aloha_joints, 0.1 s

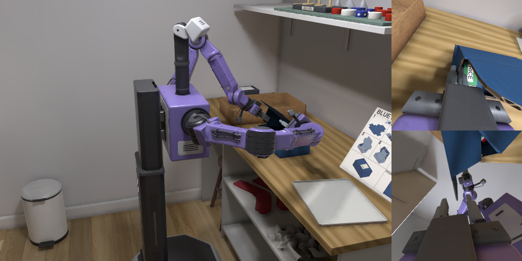R joints 111 65 60 103 32 -67 46, 490 -125 208, -3 100 -1, -67 -3 -74, 44. L joints 164 1 25 135 -119 -38 155, 508 131 118, 80 3 -60, 5 -100 3, 6. Torso joints 646. Base. Camera -260 -1583 778, 21 91 -37, 97 -23 -1
[2.858, 0.019, 0.438, 2.354, -2.072, -0.669, 2.704, 0.06, 1.934, 1.131, 1.049, 1.798, 0.558, -1.174, 0.802, 0.47, 0.646, 0.000, 0.000, 0.000]

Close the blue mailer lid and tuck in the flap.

[2.855, 0.022, 0.437, 2.353, -2.076, -0.669, 2.706, 0.00, 1.935, 1.119, 1.051, 1.804, 0.553, -1.151, 0.790, 0.47, 0.646, 0.000, 0.000, 0.000]
